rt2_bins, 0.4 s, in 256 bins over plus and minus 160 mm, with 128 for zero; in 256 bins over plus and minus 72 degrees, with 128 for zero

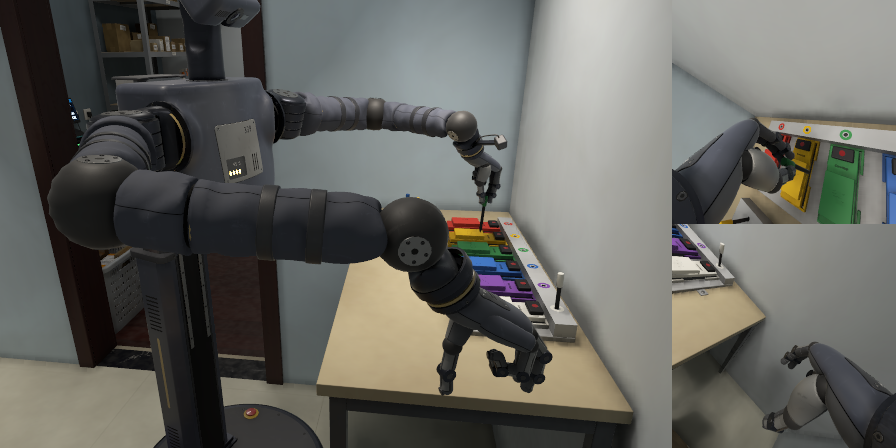R 671 -261 983, 0 -1 -100, 82 57 0, 79, tips 15 0 125, 24 93 126, 6 94 126, -10 40 66, -21 39 60. L 524 492 982, -1 0 -100, -44 -90 0, 6, tips 15 -33 124, 24 -55 125, 7 -54 126, -10 -40 63, -21 -40 57. Base. Camera 730 -745 1346, -44 83 -34, 89 46 -1

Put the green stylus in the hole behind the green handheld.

0 128 128 128 128 128 128 44 128 128 128 128 128 128 128 128 128 128 128 128 128 128 128 200 122 128 128 128 128 255 128 128 128 128 128 128 128 128 128 128 128 128 128 128 128 128 128 128
